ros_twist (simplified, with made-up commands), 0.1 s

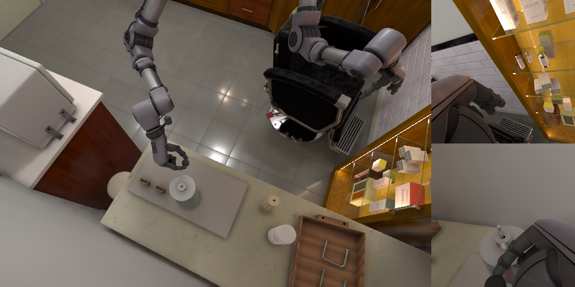R 527 -417 232, 34 62 -71, 80 -59 -13, 11, tips 14 27 124, 22 60 125, 5 45 63, -12 43 56, -28 40 50. L 556 285 379, 11 -5 -99, -5 -100 5, 96, tips 15 12 123, 26 -105 124, 5 -106 125, -16 -106 122, -40 -102 103. Base. Camera 829 -397 1054, -37 13 -92, 33 94 0

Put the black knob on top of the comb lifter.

right_twist: {linear: {x: 0.165, y: -0.079, z: 0.138}, angular: {x: -0.01, y: 0.06, z: -0.41}}
right_gripper: {position: 0.000}
right_thumb: {thumb_x: 0.000, thumb_y: 0.000, thumb_z: 0.000}
right_index: {index_x: 0.000, index_y: 0.000, index_z: 0.000}
right_middle: {middle_x: 0.000, middle_y: 0.000, middle_z: 0.000}
right_ring: {ring_x: 0.000, ring_y: 0.000, ring_z: 0.000}
right_little: {little_x: 0.000, little_y: 0.000, little_z: 0.000}
left_twist: {linear: {x: 0.000, y: 0.000, z: 0.000}, angular: {x: 0.00, y: 0.00, z: 0.00}}
left_gripper: {position: 0.096}
left_thumb: {thumb_x: 0.000, thumb_y: 0.000, thumb_z: 0.000}
left_index: {index_x: 0.000, index_y: 0.000, index_z: 0.000}
left_middle: {middle_x: 0.000, middle_y: 0.000, middle_z: 0.000}
left_ring: {ring_x: 0.000, ring_y: 0.000, ring_z: 0.000}
left_little: {little_x: 0.000, little_y: 0.000, little_z: 0.000}
cmd_vel: {linear: {x: 0.000, y: 0.000}, angular: {z: 0.00}}
